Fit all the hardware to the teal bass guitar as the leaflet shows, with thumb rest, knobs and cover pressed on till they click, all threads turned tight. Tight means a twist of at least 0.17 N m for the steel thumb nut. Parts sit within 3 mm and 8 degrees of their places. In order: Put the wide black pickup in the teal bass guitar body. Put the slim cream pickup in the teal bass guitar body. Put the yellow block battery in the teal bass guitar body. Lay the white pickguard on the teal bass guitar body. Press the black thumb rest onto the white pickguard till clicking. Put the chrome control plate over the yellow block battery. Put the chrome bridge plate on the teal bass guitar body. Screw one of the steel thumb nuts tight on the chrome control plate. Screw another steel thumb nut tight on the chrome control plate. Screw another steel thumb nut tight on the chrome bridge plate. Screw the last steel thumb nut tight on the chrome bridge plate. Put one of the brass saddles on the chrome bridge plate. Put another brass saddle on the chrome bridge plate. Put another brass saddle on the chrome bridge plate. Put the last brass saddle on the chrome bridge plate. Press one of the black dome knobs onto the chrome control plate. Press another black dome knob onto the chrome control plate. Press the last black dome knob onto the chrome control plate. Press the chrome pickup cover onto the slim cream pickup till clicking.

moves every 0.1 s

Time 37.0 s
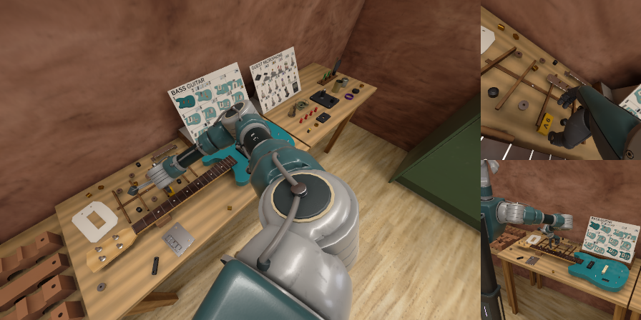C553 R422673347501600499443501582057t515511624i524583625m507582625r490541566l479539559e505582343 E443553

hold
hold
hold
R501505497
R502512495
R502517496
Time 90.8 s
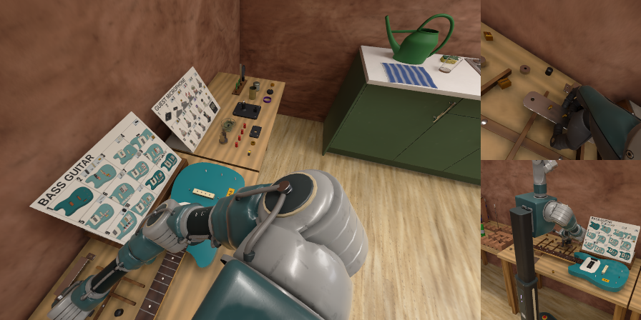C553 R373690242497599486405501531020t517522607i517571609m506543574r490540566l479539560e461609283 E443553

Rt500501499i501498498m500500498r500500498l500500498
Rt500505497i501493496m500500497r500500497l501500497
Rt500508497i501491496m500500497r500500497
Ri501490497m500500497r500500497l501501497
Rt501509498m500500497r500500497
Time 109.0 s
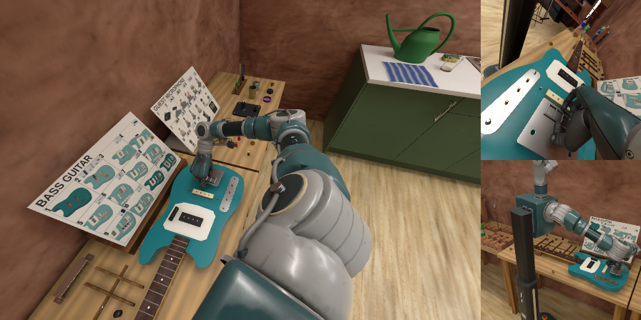C553 R467668349500600499470499405016t518525607i517567609m506545563r490542556l478542550e536587342 E443553

R508509512
R503504503
hold
hold
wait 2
R500498498
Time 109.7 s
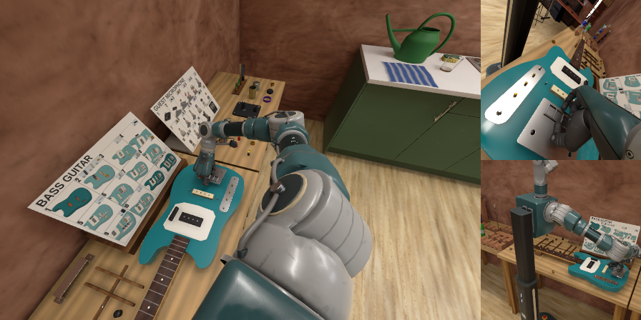C553 R469671353500600499470499404016t518525607i517567609m506545563r490542556l478542550e535588342 E443553

hold
R500498498
hold
hold
R498502497502498497500
R497505495504496495500
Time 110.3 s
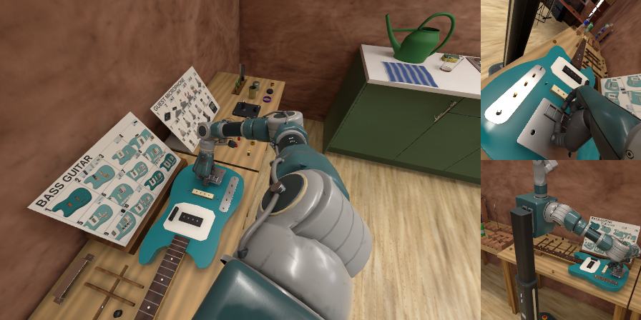C553 R469671352503600501472502404016t518525607i517567609m506545563r490542556l478542550e534588342 E443553

R497505495t498515493r500501500
R499504498
R501505499501500500500
R501505498
hold
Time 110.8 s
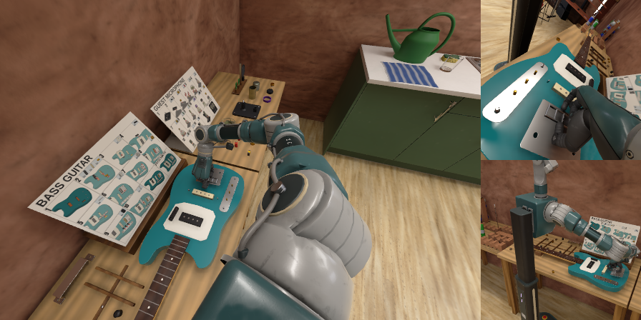C553 R468674352505600503474505404015t515526606i517568610m506545563r490543556l478542550e532589342 E443553

R500501498
hold
hold
R500497498
R500494499
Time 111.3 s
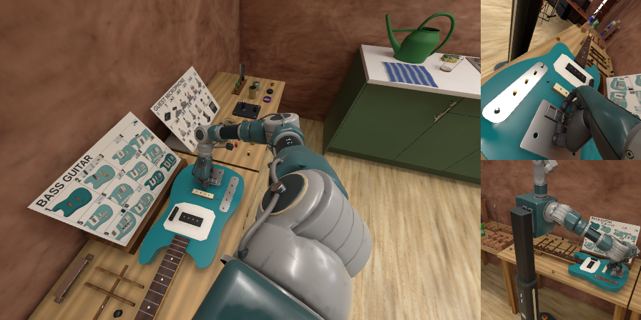C553 R468674352505600503474505404015t515526606i517568610m506545563r490543556l478542550e532589342 E443553

R500492499
R500492499
R501494499t502514493
hold
hold
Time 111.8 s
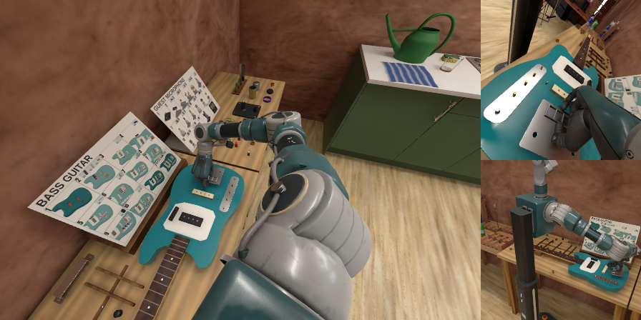C553 R469671352505600503474504404016t516526606i517568610m506545563r490543556l478542550e533588342 E443553

R500499498
R500499498500501500500
R501500499497504500500
R502501500495507500500
R502503499496505500500
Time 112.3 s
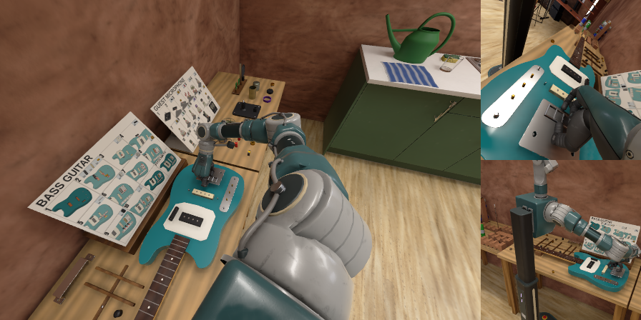C553 R469672352505600498468500405016t516526606i517568610m506545563r490543556l478542550e533589342 E443553

R501504498
R501504498
R500504498
R500503498
R501501499
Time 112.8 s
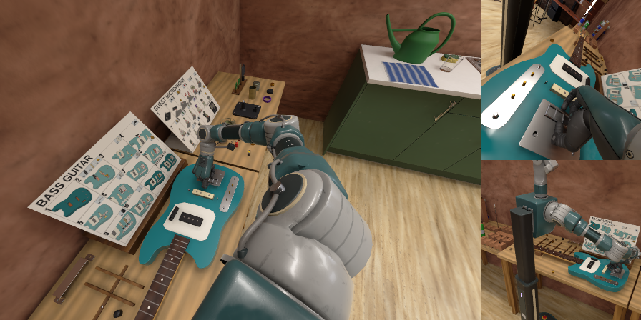C553 R469675352505600497467499405015t516526606i517568610m506545563r490543556l478542550e532591341 E443553

hold
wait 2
R500499499500499500500
R500502499
R500505498
R500506498
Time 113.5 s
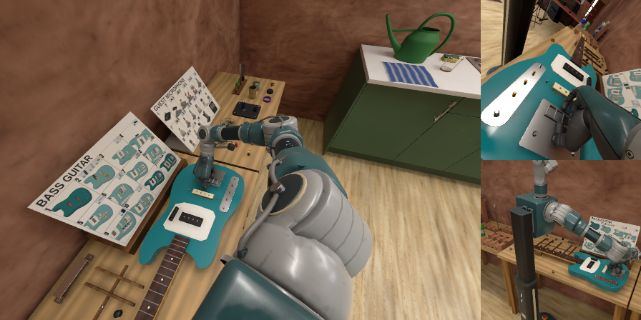C553 R469676352505600497468499405015t516526606i517568610m506545563r490543556l478542550e531591341 E443553

R500505499
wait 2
Rt501511496i503486493
Rt500504499i501495498
R501501498t500499500i500501500
Rt499498500
Rt499497500i499502500
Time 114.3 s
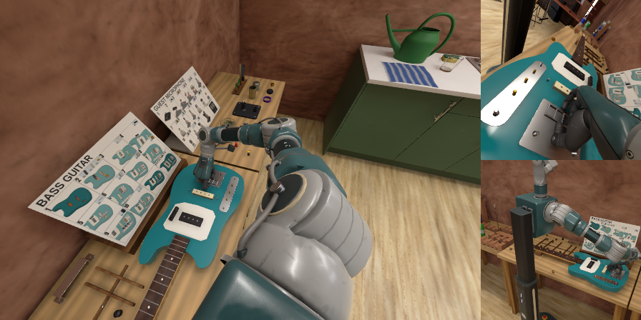C553 R469677352505600497468499405017t516525606i517568609m506545563r490543556l478542550e531592340 E443553

Rt499497500i499503500
Rt500495501i500504500
Ri500503500
R500498499t500496501
R500490499t500497501
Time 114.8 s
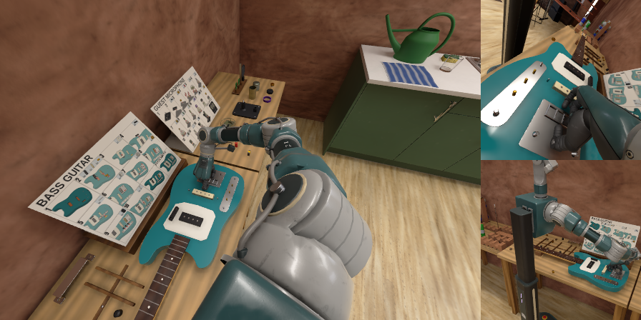C553 R469677352505600497468499405024t516520606i517573609m506545563r490543556l478542550e531592340 E443553

R500479499
R500464499t501502500i500501499m500499505r500498504l500498504
R500456499i500500499m500498507r500499503l500499503e512478508
R500461499m500498508r500498507l501498505e509480507
R500472499i500499499m500500506r500500504
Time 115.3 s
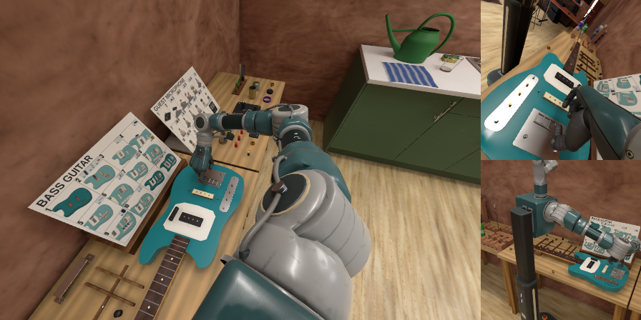C553 R469659352505600498468499405022t516521606i517573608m506543571r490541561l478540555e536583344 E443553

R500485499r500500504l500500502
Rm500501502r500500502l500500502
R500499498r500500502
Rm500500501l500500502
Rr500499501l500500502
Rr500499501
Rt500500501i500501502m500500501
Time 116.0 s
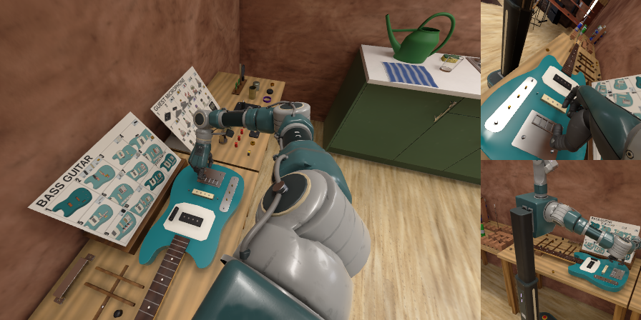C553 R468657352505600497468499405021t517522606i517572608m506544574r490540565l478540559e537582344 E443553

Rt501495508i500508510m499501511
Rt501484516i501520516m499514534
Rt501473515i503528513m499537546
Rt498472508i506523506m501557537
Rt499483502i503509501m501547517r500500501
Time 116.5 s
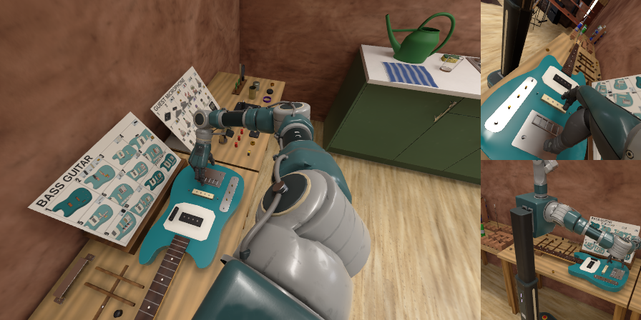C553 R469657352505600497468499405090t517492624i521605625m505589626r490540565l478540559e537582344 E443553

Rt498492499i504503499m501528502
hold
hold
B499503502
B494512510
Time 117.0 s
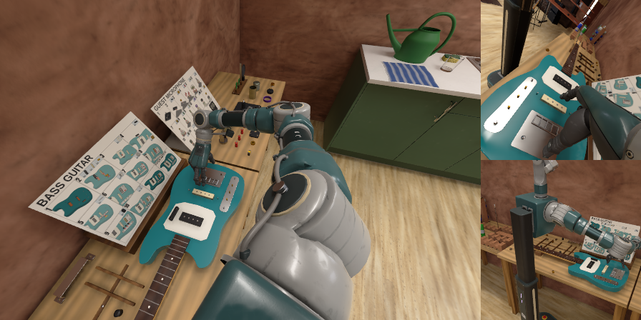C553 R468657352505600497468499405096t515488623i523602626m506606625r490540566l478540559e538582344 E443553

B488525520
R500498495500500500500 B482538531
B477547538
B473553543
R501499499 B472555544
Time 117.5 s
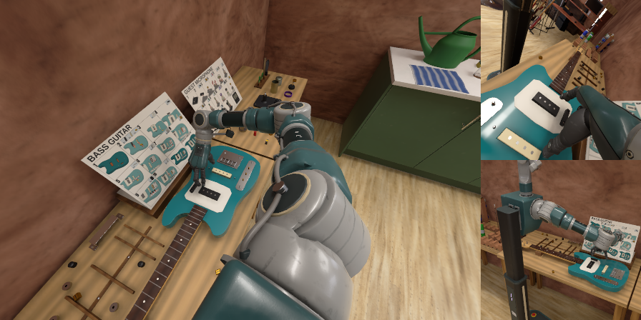C553 R469657351505600497468499405096t515488623i523602626m506606625r490540566l478540559e538582343 E443553

B473553543
B476548539
B480540533
B486530524
B492517514
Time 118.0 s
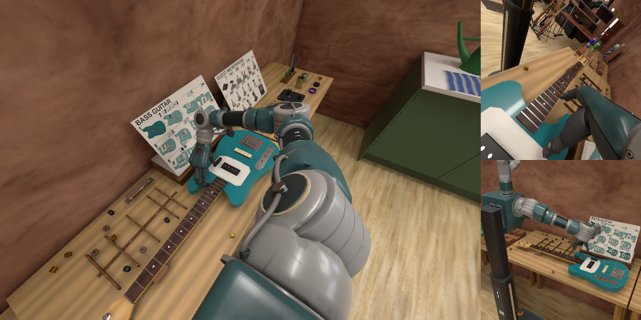C553 R469657353505600497468499405096t515488623i523602626m506606625r490540566l478540559e538582345 E443553

hold
hold
hold
hold
hold
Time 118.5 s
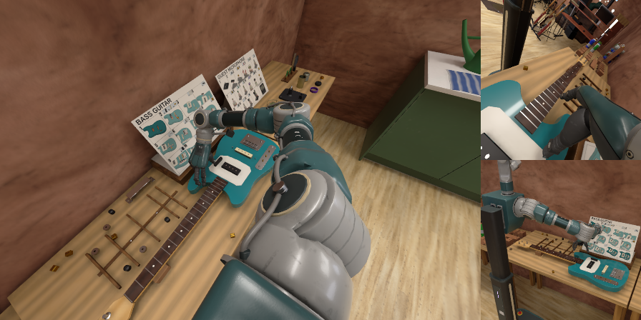C553 R469657352505600497468498405096t515488623i523602626m506606625r490540566l478540559e537582343 E443553

hold
hold
hold
hold
hold
E505500
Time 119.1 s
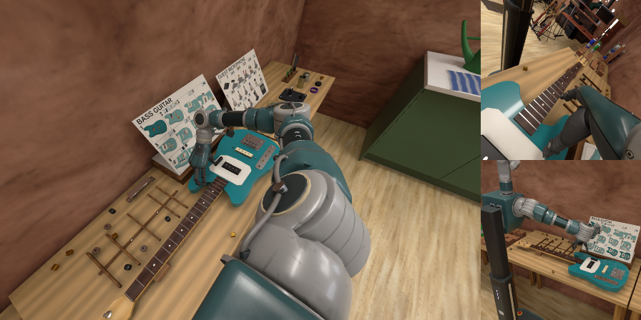C553 R469657352505600497468498405096t515488623i523602626m506606625r490540566l478540559e537582344 E443553

E526500
E557500
E590500
E612500
E617500
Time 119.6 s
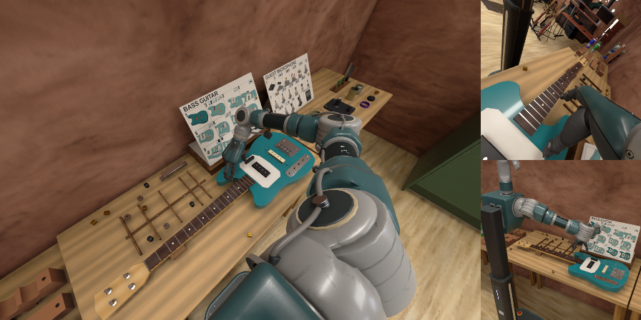C553 R508657356504600495440498420096t515488623i523602626m506606625r490540566l478540559e571582327 E461553

E603500
E572500
hold
hold
hold
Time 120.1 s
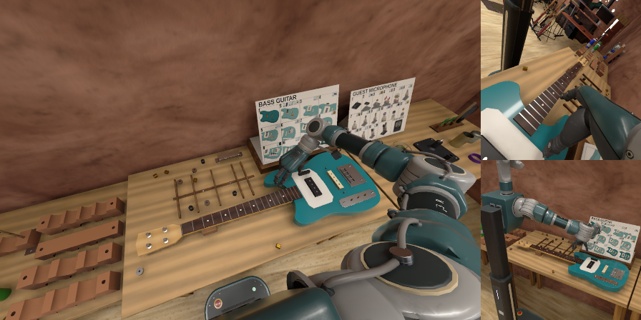C553 R553657346502600494415498447096t515488623i523602626m506606625r490540566l478540559e601582296 E482553

hold
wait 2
R498499498t500501500i501502499m500499500
R491499494t500506501i501497500m500494500
R481500488500501500500t500511501i500491499m500488500
R467500481501502500500t500515501i500494499m500488500
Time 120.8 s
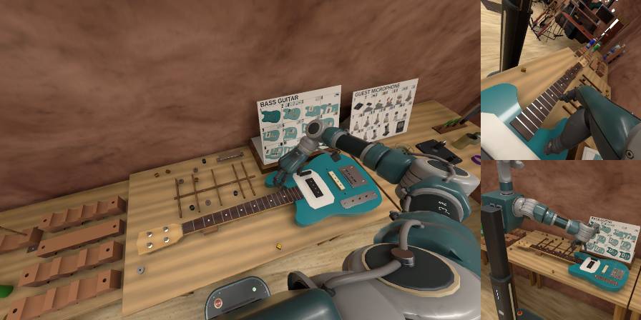C553 R550657343502600494414498448089t515494624i524596627m506600625r490540566l478540559e602582294 E483553

R456500475501502500500t500513500i500496498m500488500
R449500471500502500500t499513500i500494499m500488500
R445501469500502500500t499514500i500489500m500488500
R443502468501503501500t500513500i500488500m500488500e491510505
R444503468501503501500t500509500i500488500m500490500
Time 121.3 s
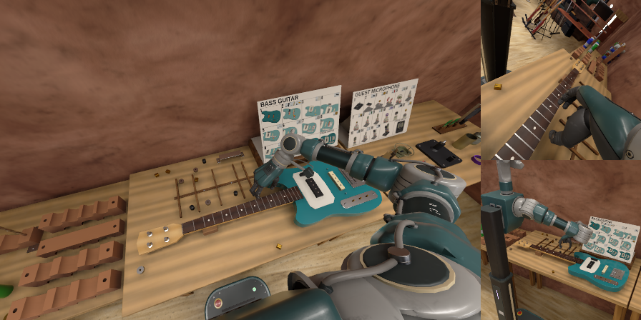C553 R524658329502600495412499452051t515515624i523582625m506580625r490540566l478540559e600586295 E483553

R444502469t500502500i500495500m500495500
R444503468500502500500t500502500i500495500m500497500
R443503468500503500500t500502500i500498500m500498500r500500499
R444503468501503501500t501512498i500494499m500493498r500500497l501500498
R444503468501503501500t500502500i500498500m500498500r499500500l501500500
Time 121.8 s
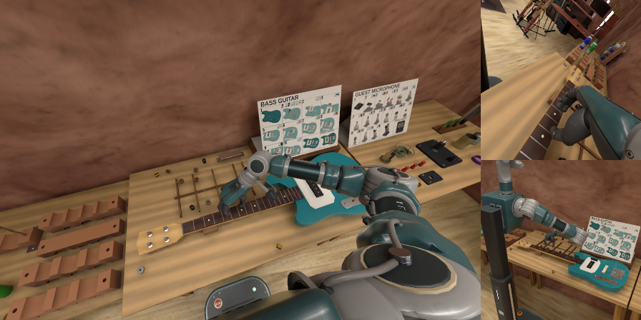C553 R494659312502600496410500456035t515522624i523573625m506572625r490540565l478540559e587597300 E483553

R444504467t500498500i501500500m500501500r500500501
R444504468500502500500i500502501e460521508
R444504469501503500500i500501500
R444504469501503500500
R444504467501502501500
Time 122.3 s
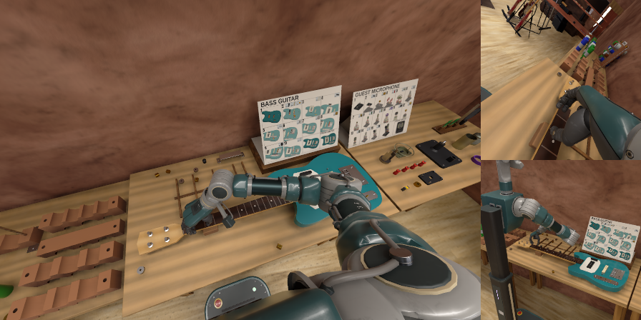C553 R465662296502600497408500460038t515521624i524573625m506573625r490540566l479540559e565609303 E483553

R445504468501502501500
R445505468501503500500
R445508468501503500500
R445511468501502500500
R446513469501502501500
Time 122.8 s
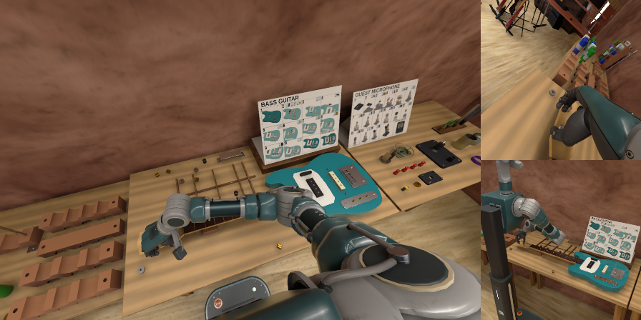C553 R435666280502600498407501465038t515521624i524573625m506573625r490540566l479540559e537619298 E483553

R447516470501503501500
R453522473e454505479
R460527477501502500500e459497487
R474526486e472496492
R488522494e487499493
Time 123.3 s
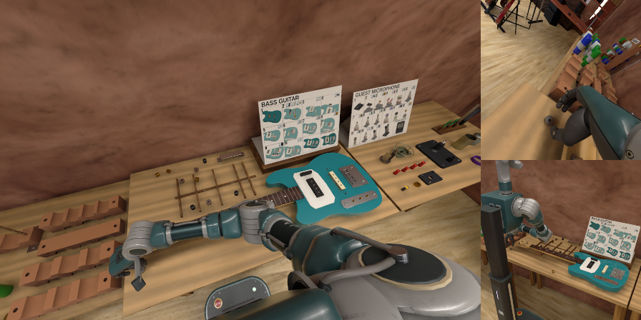C553 R414677268502600499405501468038t515521624i524573625m506573625r490540566l479540559e514620289 E483553

R498514498
hold
R501500499500500501500
hold
R501500500
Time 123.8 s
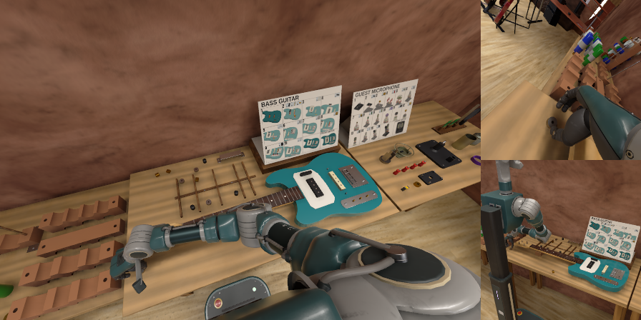C553 R412681267501600499405500468038t515521624i524573625m506573625r490540566l479540559e513621288 E483553

R503504501
R506509502
R505512501
R502511500t500502500i500498500m500498500
R500509499t500508500i500492500m500492500
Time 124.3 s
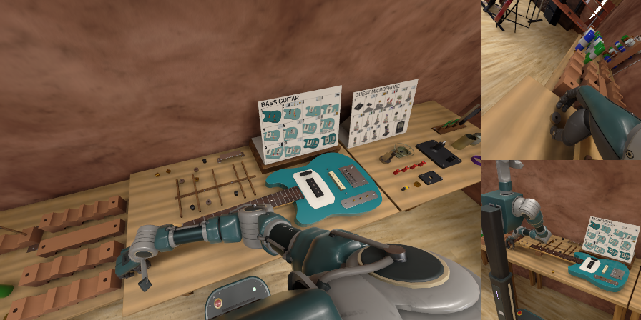C553 R413686268501600499405500468037t515521624i524573625m506573625r490540566l479540559e514621287 E483553

R500507498t500512500i500489500m500489500
Rt500511500i500489500m500489500
R500501499t500502500i500499500m500499500
Rt501507498i499497499m500498499r500500498l500500499
Rt502515495i499494497m500495497r500500497l500500497
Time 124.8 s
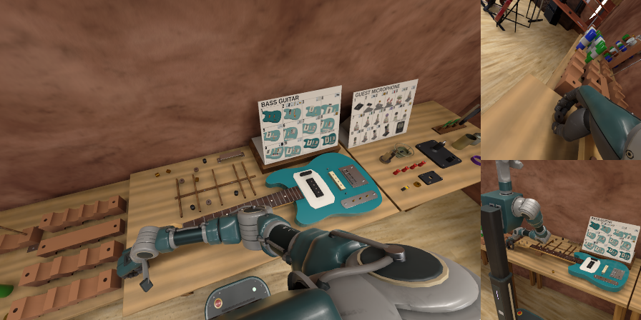C553 R413688268501600499405500468019t515530624i524564626m506564625r490540566l479540559e514622286 E483553

Rt502516495i499492497m500493497
Rt502516495i499490497m500492497r500500497l501500497
Rt501515495r500500497
Rl501501498
Rr500500497l500500498
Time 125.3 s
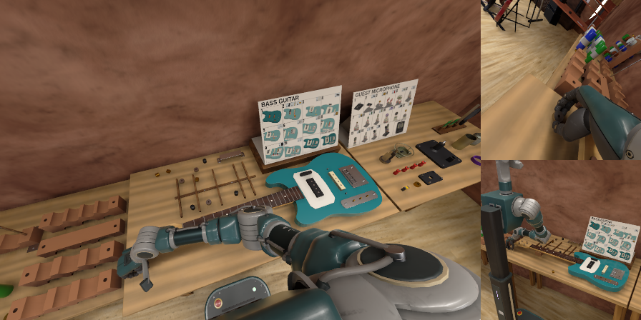C553 R413688268501600499405500468016t515532624i524563625m506562625r491540561l479540555e514622286 E483553

R501500500
Rr500500497l500500498
hold
hold
R500492499t502516495i498490497r499501499l500501499
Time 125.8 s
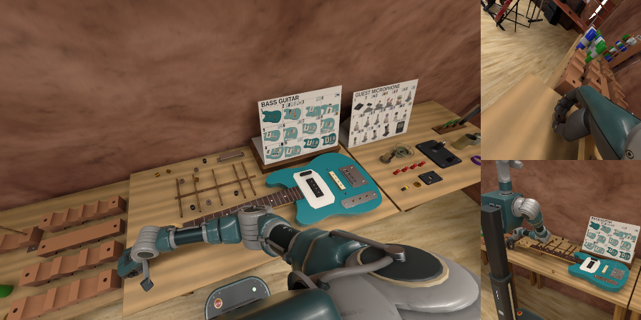C553 R414688268501600499405500468016t515532624i524563625m506562625r491540558l479540552e514622286 E483553

R501484499
R504475501
R510468503500501500500r500501499l500501499e512492519
R523462509e524490526
R535460515500502500500e535490527
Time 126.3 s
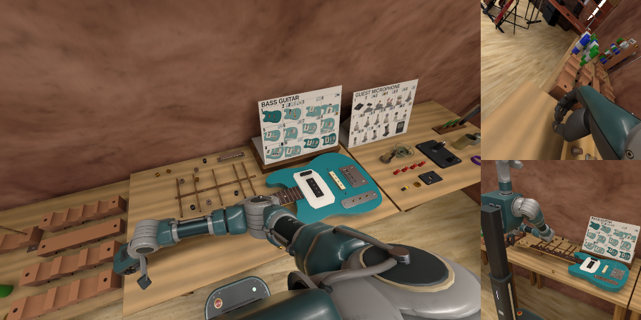C553 R419674270500600499405500469016t515532624i524563625m506562625r490541556l478542551e520619294 E483553

R545465520500503500500r500502499
R551471522500503500500
R554479523500502499500
R555484524500502499500
R556489525499503499500
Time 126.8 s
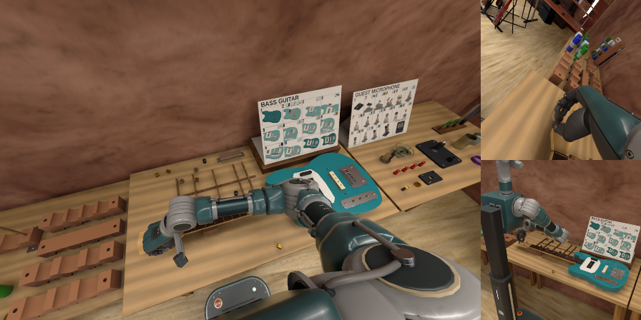C553 R445659282500600500403500474016t515532624i524563625m506562625r490543556l478542551e547614304 E483553

R557493525499503499500
R557497525500503499500
R557499525500503500500
R557500525500503500500
R556500526500503499500
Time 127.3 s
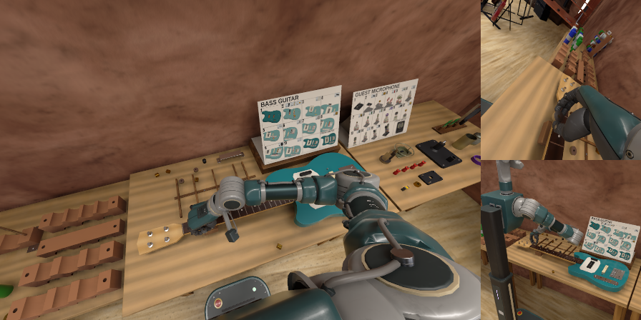C553 R475657296500600499402500479016t515532624i524563625m506562625r490543556l478542551e579602302 E483553

R556500525500503499500
R556500526500504500500
R557500525500504500500
R557500525501503499500
R557500526501503499500
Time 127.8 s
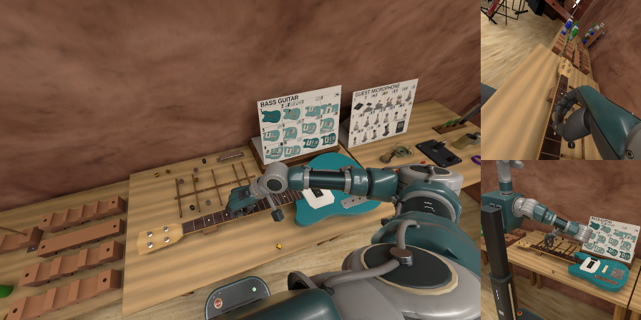C553 R506657310500600499401500485016t515532624i524563625m506562625r490543556l478542551e602584293 E483553

R556500526500503499500
R557500526500503500500
R557499526500503500500
R557499525500503499500
R555499525500503499500
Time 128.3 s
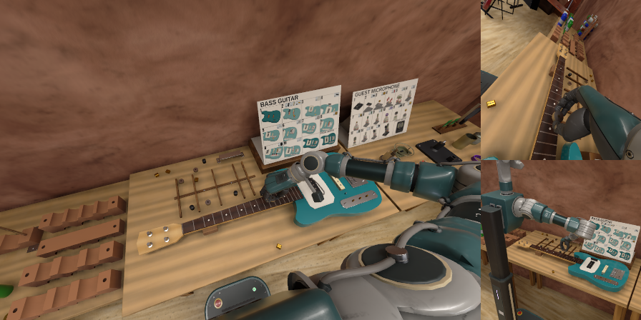C553 R536657324500600499400500491016t515532624i524563625m506562625r490543556l478542551e613570283 E483553

R553500523500503500500
R548500521501503500500
R537499516
R524499510500501499500
R511499504
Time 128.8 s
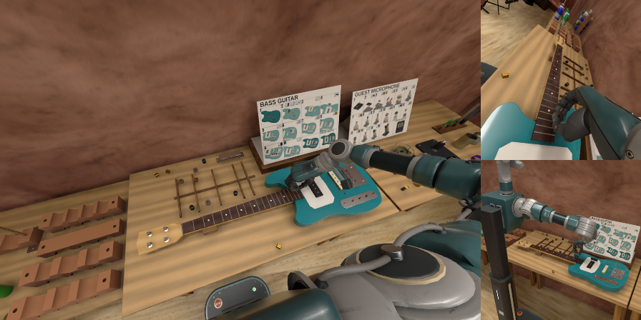C553 R558656334500600500400500495016t515532624i524563625m506562625r490543556l478542551e616565280 E483553

hold
hold
hold
hold
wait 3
B500497496
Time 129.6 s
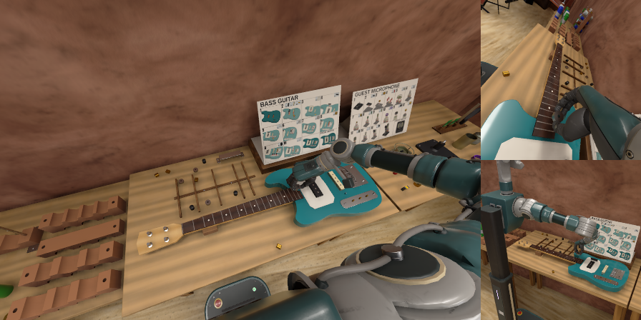C553 R560656335501600499400501495016t515532624i524563625m506562625r490543556l478542551e616565280 E483553

B501490485
B502479470
B502470457
R502501499 B502464448
B502462446
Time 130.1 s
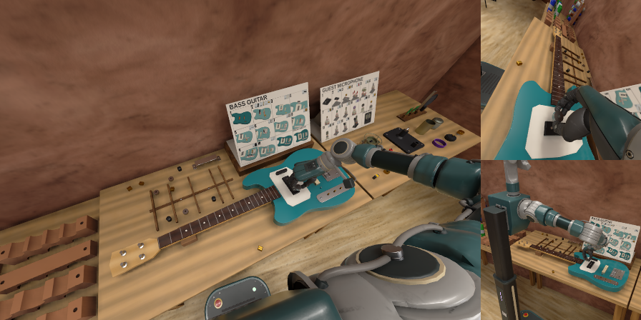C553 R560657335501600499400501495016t515532624i524563625m506562625r490543556l478542551e613565281 E483553

B502465450
R497498498 B502472459
B501482472
B501492488
hold
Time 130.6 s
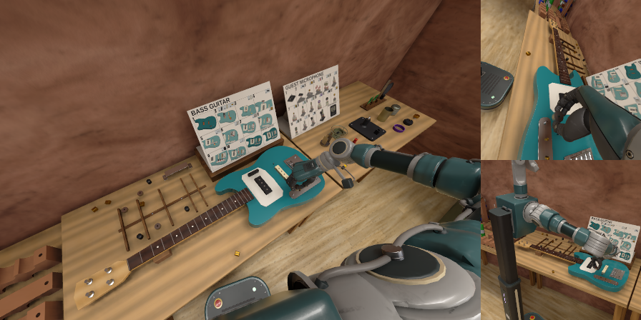C553 R558657335500600499400500495016t515532624i524563625m506562625r490543556l478542551e615565280 E483553

hold
hold
hold
hold
hold
